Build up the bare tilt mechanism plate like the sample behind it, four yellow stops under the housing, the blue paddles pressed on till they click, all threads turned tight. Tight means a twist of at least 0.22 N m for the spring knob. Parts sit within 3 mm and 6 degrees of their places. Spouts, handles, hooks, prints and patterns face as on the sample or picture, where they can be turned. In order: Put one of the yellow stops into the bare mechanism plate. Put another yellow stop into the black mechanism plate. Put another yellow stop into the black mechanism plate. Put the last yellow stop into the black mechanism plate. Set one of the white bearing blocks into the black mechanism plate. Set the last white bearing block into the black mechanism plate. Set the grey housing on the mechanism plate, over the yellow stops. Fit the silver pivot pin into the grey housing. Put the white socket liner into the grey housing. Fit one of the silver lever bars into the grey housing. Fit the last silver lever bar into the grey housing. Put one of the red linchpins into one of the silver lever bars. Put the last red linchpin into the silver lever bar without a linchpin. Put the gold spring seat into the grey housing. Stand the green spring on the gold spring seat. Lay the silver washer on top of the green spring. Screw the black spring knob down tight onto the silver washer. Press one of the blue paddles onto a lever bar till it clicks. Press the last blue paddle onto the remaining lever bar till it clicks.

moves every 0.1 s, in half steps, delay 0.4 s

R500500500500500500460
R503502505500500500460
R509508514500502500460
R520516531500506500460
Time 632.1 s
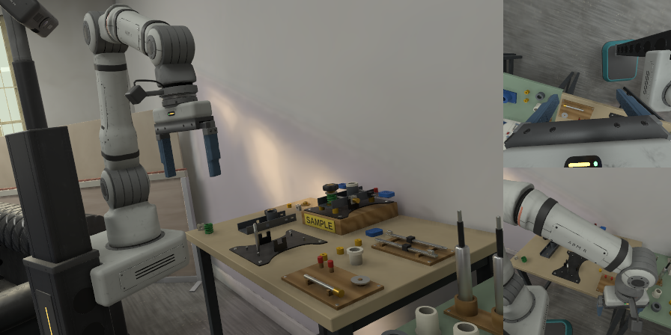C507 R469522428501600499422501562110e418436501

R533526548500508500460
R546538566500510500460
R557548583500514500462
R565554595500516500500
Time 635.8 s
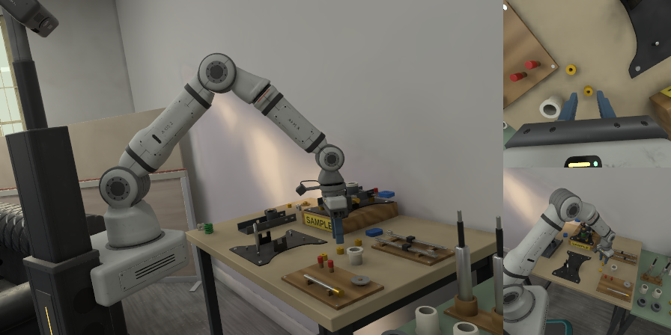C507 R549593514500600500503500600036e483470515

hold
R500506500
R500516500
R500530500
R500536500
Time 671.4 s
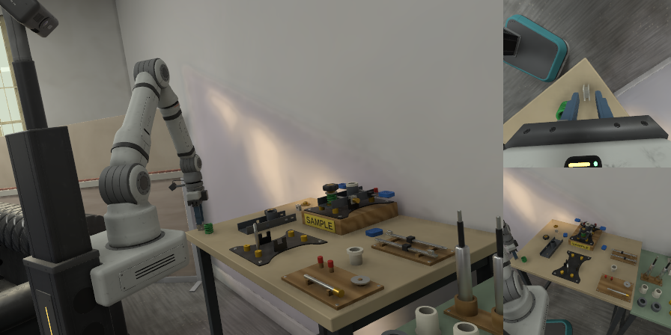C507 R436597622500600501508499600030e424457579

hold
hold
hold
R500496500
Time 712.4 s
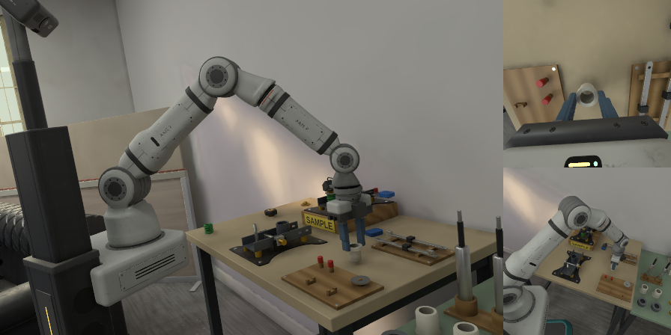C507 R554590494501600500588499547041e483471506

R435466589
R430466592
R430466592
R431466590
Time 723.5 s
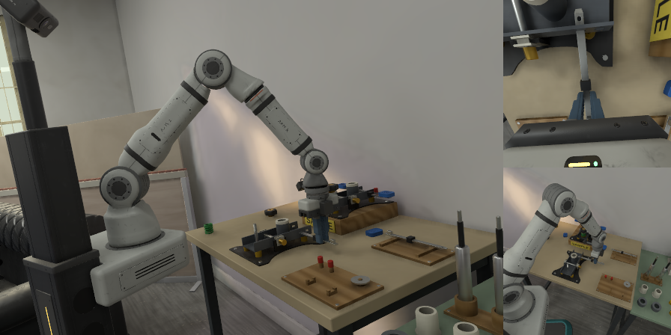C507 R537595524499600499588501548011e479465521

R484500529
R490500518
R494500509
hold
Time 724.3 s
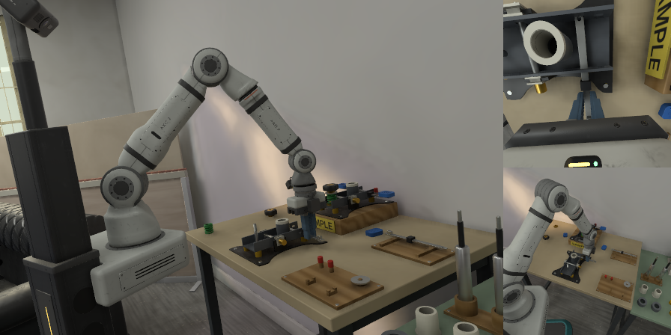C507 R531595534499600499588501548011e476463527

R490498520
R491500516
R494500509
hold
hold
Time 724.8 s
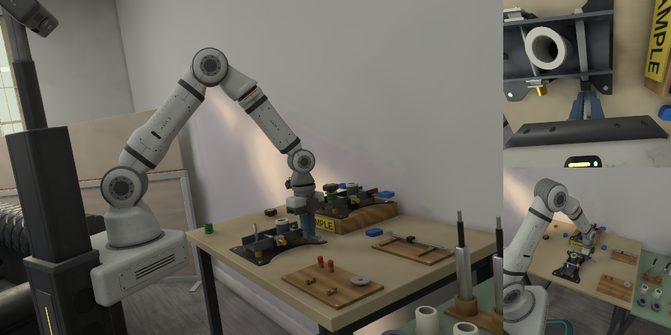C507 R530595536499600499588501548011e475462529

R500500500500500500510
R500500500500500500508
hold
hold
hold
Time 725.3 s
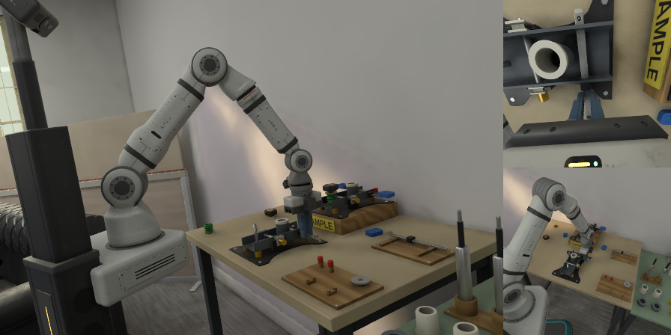C507 R529595538500600499588501548011e475462529

hold
R500494500
R500484500
R500470500
R500456500500498500500
R507452497500490500505
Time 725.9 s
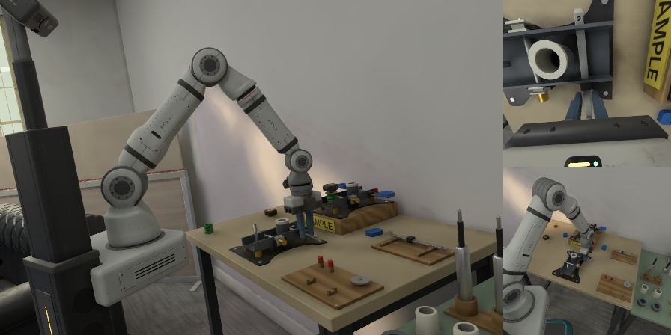C507 R529595538499600499588501548019e475462529

R513462495500480500500
R527480489500466500500
R536494485500452500500
R544502482500440500500
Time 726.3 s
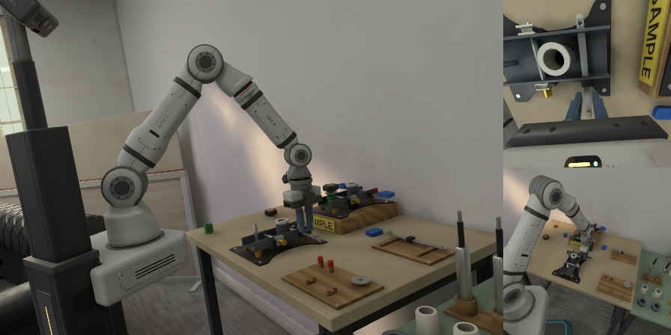C507 R530588538500600499587501549019e470458529

R549504481500432500500
R551504480500430500500
R551506480500428500500
R553506480500428500500
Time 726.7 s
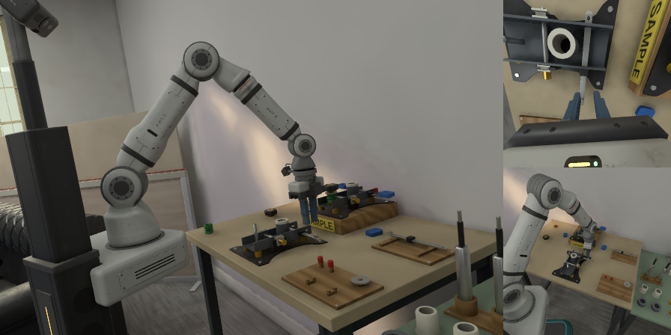C507 R535584536500600499570501572024e472460527

R553504480500428500500
R553504480500428500500
R551504480500428498500
R551504480500428498500
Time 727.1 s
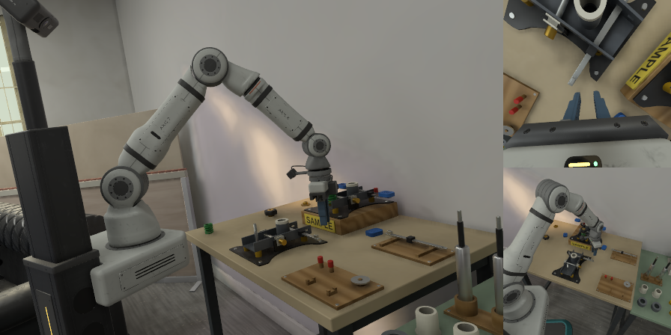C507 R546585532500600499525501597024e478465525

R551504480500430500500
R553504480500430500500
R553506480500428500500
R551506480500428500500
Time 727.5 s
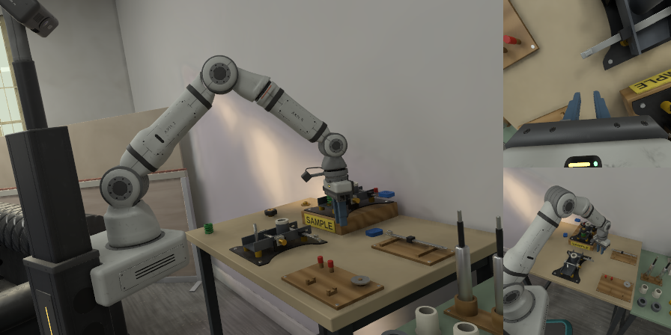C507 R557586527501600499474501596024e484471523

R551504480500428500500
R551504480500428500500
R551504480500428500500
R551506480500428500500
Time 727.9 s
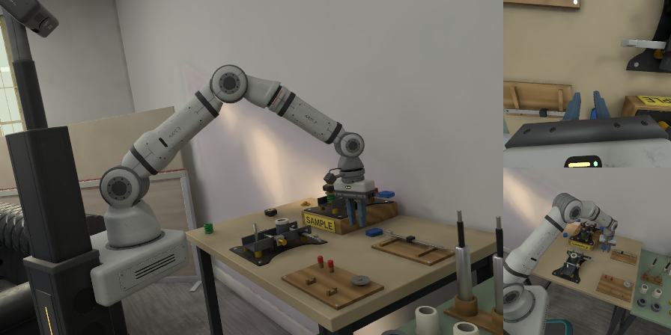C507 R568587523501600500429501571024e490480520

R553504480500428498500
R551504480500430498500
R549504481500430500500
R544504482500438500500
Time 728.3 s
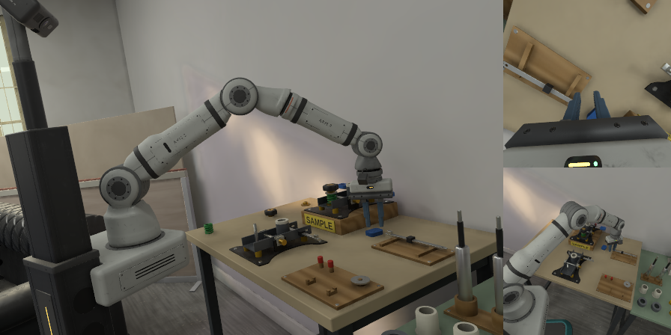C507 R579588519501600500403501526024e496490518

R540504486500448500500
R527502489500462500500
R518502493500474500500
R509500496500486498500
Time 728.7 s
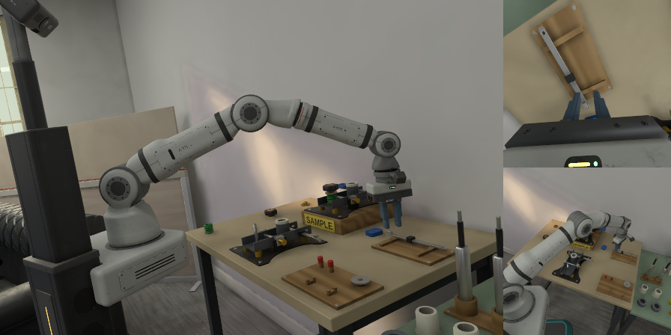C507 R590589515501600500403501475024e501503516

hold
hold
R500500500500500500500
hold
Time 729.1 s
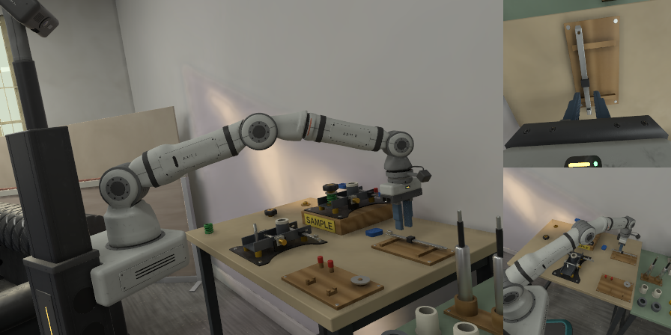C507 R595589513501600501413501452024e504512515

hold
R496506507
R493516513500502500500
R493530513
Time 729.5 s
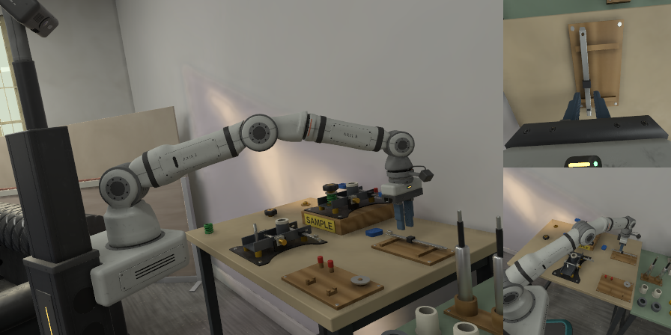C507 R595590513501600501413501451024e504511515

R494540507500502500500
R497538504
R500526502500500500476
R500512500
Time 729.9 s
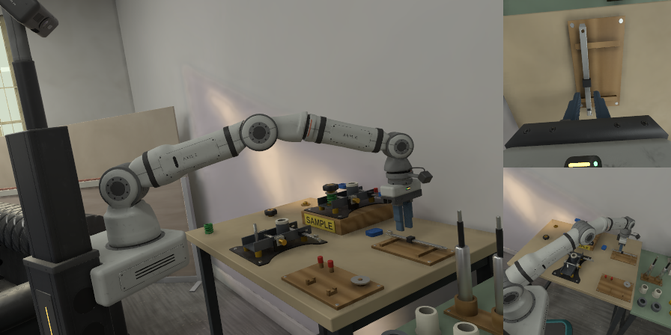C507 R594591514501600501413501451024e504511516

R500504500
hold
hold
hold
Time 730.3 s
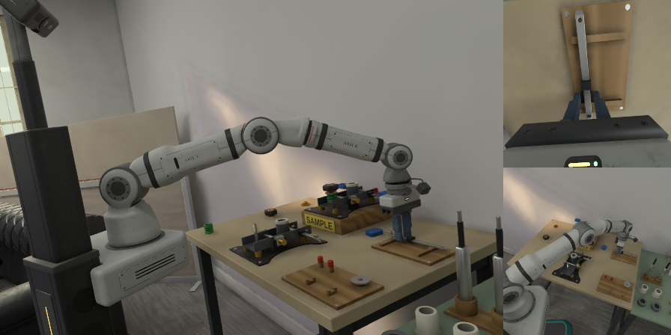C507 R594599515501600501412501452024e504514516

R500496500
R500488500
R498478500
R493464496
R484454491
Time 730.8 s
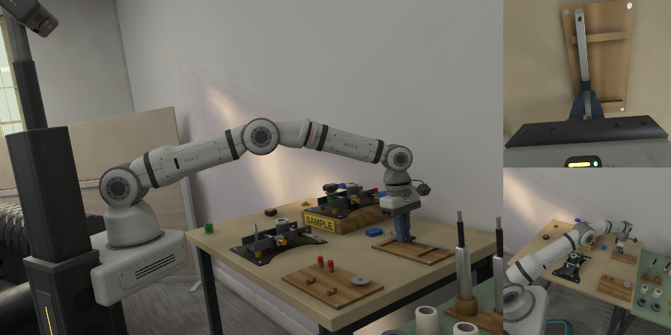C507 R594599515501600501412501452011e504514516

R466462479
R443478470
R423490476
R414492493
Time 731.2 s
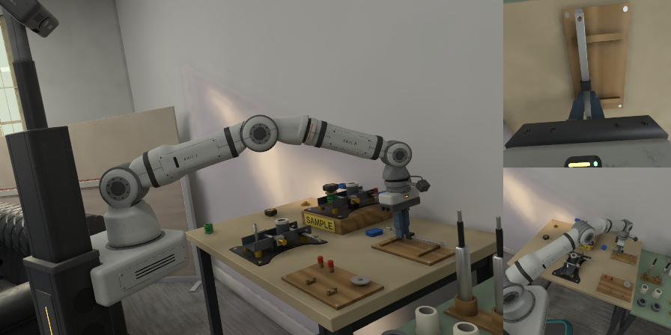C507 R593595515501600501412501452011e503510516

R413492525
R418490555
R420490582
R420490594
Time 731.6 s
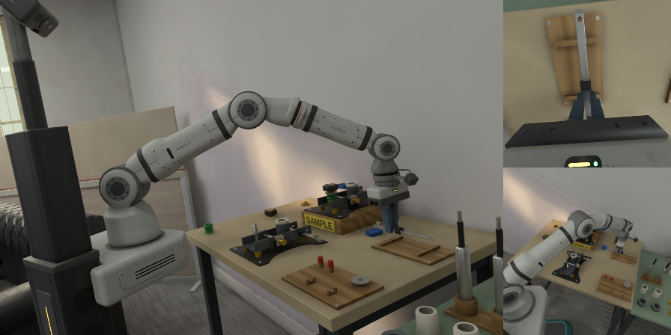C507 R583590510502600501412502452011e497493514

R421488600
R423488601
R423488599
R423488599
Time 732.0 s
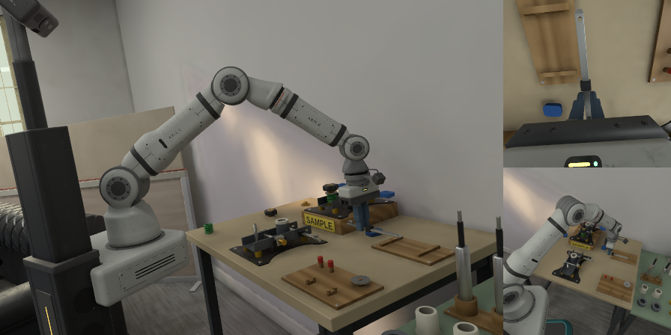C507 R563588523502600500412502452011e486473522

R421488598
R421488598
R423488599
R423488601
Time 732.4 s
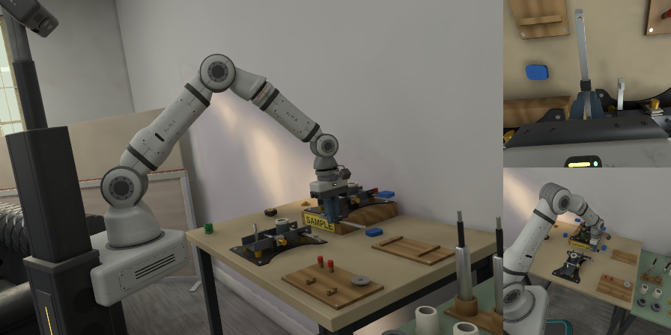C507 R547586544501600500412501452011e477464532

R423490601
R423488599
R423492597
R428498592
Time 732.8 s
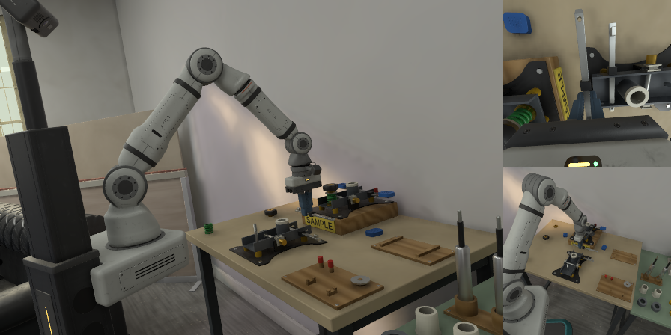C507 R530584565501600501412501452011e467458543

R439516578
R454536558
R470550537
R485552522
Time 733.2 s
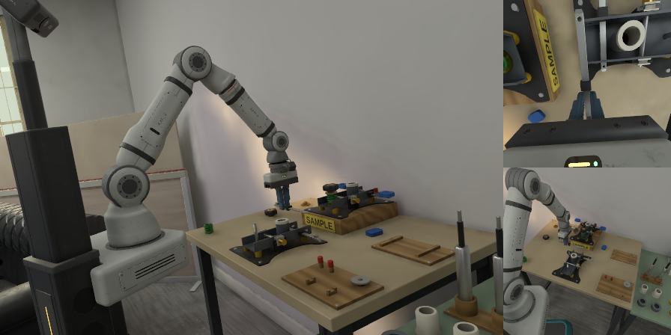C507 R513582585501600501412501452011e458456552

R494542509
R498528502
R500514500500500500500
hold
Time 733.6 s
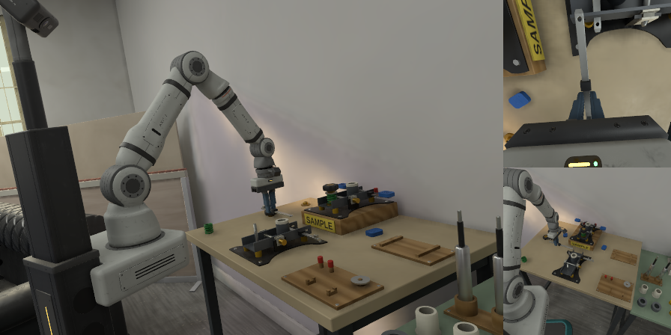C507 R505590596501600501412501452011e459460560

hold
hold
R502498492
R505498487
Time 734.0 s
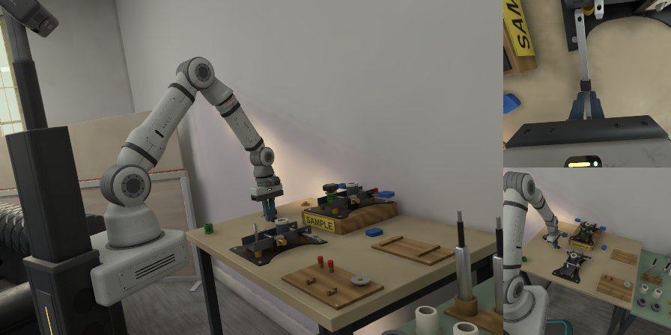C507 R504595597501600501412501452011e461462562

R507498485
R507498485
R507498487
R507498487
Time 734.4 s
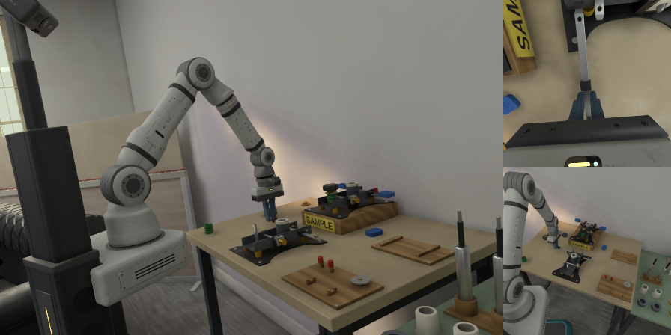C507 R505595596501600501412501452011e461462561

hold
hold
hold
R504500491
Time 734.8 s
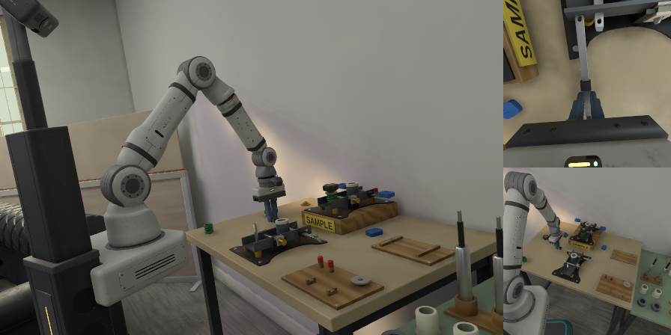C507 R506595593501600501412501452011e462462560

R510498482
R516498471
R519498465
R522500462
R522500460
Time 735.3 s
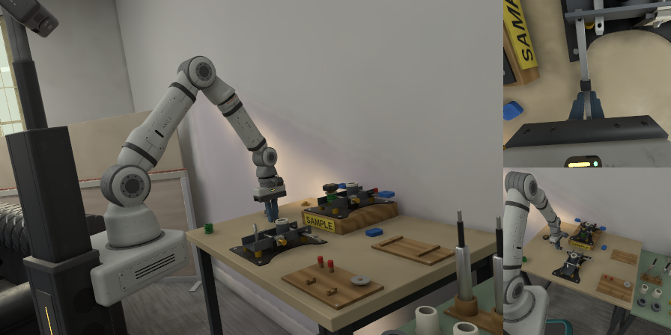C507 R507595592501600501412501452011e462462559

R520498459498500500500
R520498463
R516498473
R510498482
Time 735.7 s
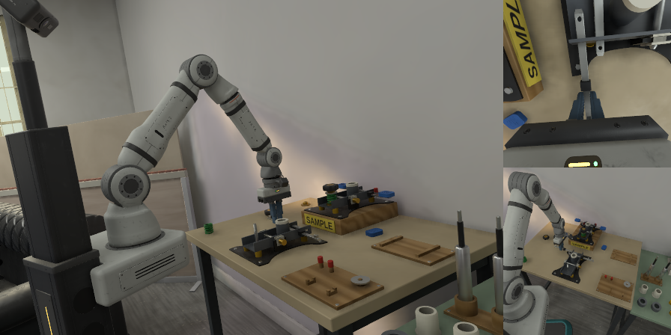C507 R511595584501600501412501452011e465461554

R504498491
R501498496
hold
hold
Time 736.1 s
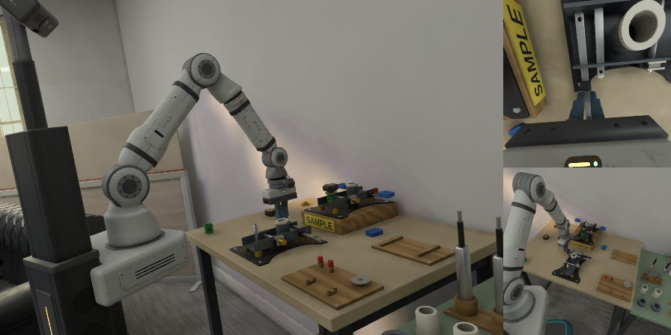C507 R515595578501600500412501452011e467461551

hold
R506498491
R510498482
R510498480
R507498483
R504498491
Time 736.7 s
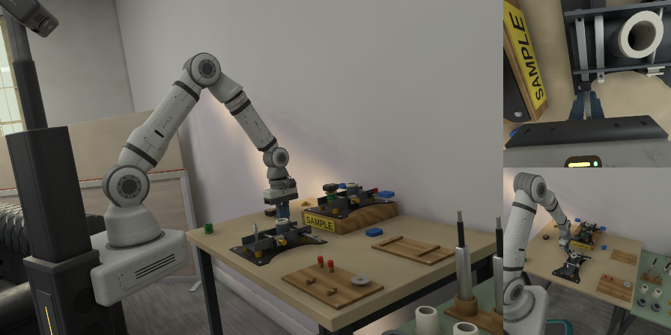C507 R515595577501600500412501452011e467461550

hold
R500498498
hold
R500498498500500500510
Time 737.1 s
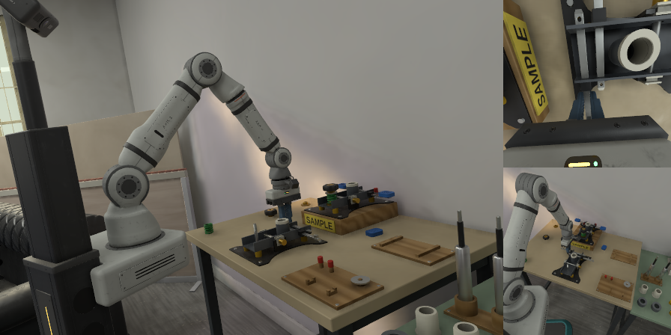C507 R517595573501600500412501452011e468461549

R500498498500500500508
hold
hold
hold
R500490500
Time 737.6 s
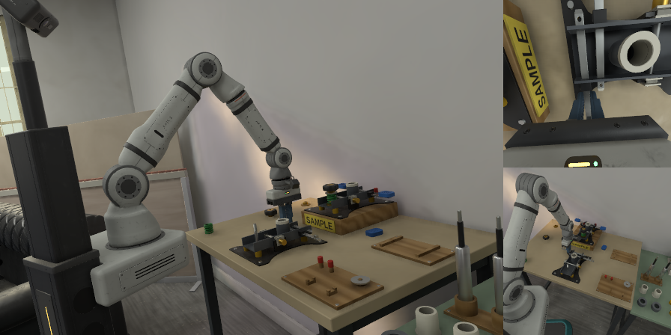C507 R518595573501600501412501452011e468461548

R500478500
R500460500
R500448498500502500500
R500438488500510500500
R502436478500518500509
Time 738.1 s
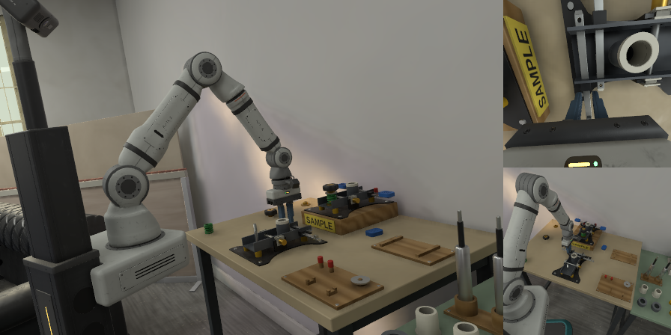C507 R518594573501600500412501452019e467460548

R506448460500530500500
R509464447500542500500
R512484429500556500500
R514498419500566500500
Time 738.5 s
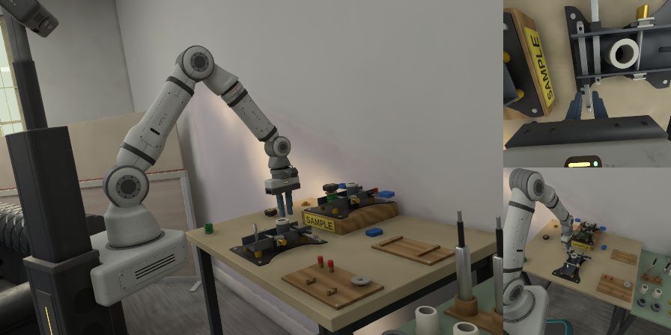C507 R518582571501600500410501456019e461454543

R514506413500570500500
R514508411500570500500
R514508409500570500500
R516508411500570500500
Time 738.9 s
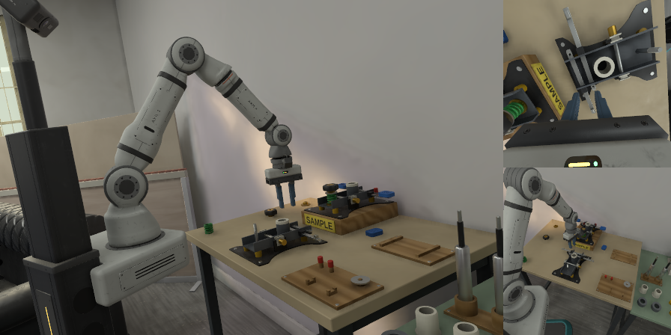C507 R520576559501600501401501488028e459451536

R516506411500570500500
R514506411498570500500
R514506411498570500500
R514508411500570500500
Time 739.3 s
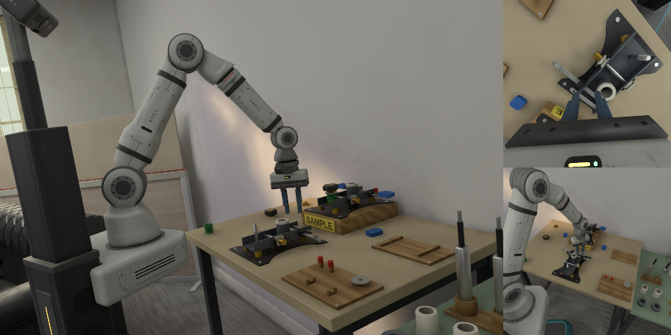C507 R523578540501600501408501539028e461451527

R516508411500570500500
R514506411500570502500
R514506411500570502500
R515506413498570500500
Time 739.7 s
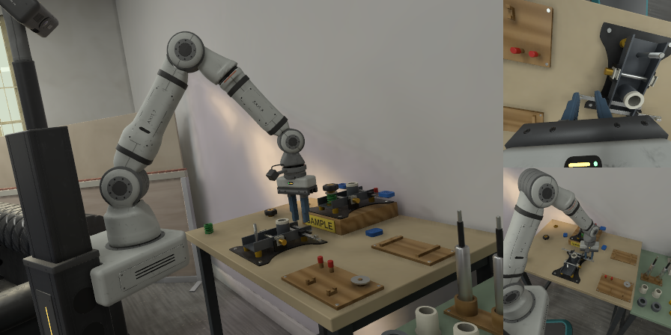C507 R526579521501600501439500579028e464452518

R512508423498562500500
R511510437498550500500
R507520455500536500500
R506528471500524500500
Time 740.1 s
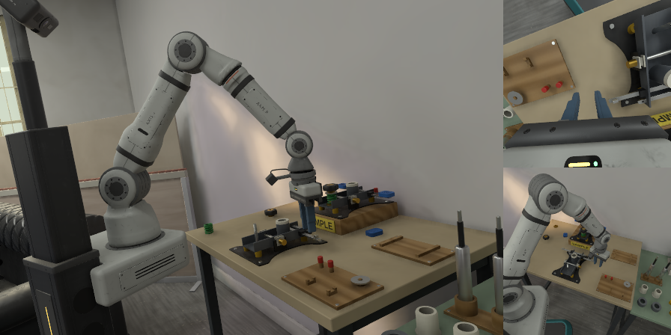C507 R529581502501600501486499599028e467455509

R503530484500514500500
R501524494
R500512498
hold
